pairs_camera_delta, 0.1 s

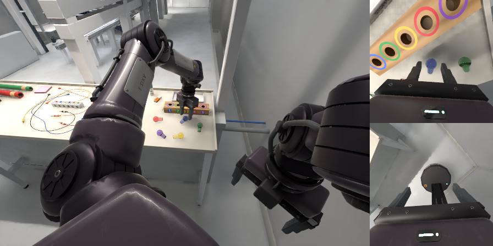R 158 165 322, 0 72 70, 64 53 -55, 110. L 6 -43 826, -7 76 64, 73 48 -49, 50. Camera 585, 0 -72 -70

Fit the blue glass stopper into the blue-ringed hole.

R: position x=+0 y=+0 z=+0 rotation rx=+0.1 ry=+0.0 rz=+0.0 | L: position x=-1 y=+11 z=+10 rotation rx=+0.1 ry=+0.1 rz=-0.1
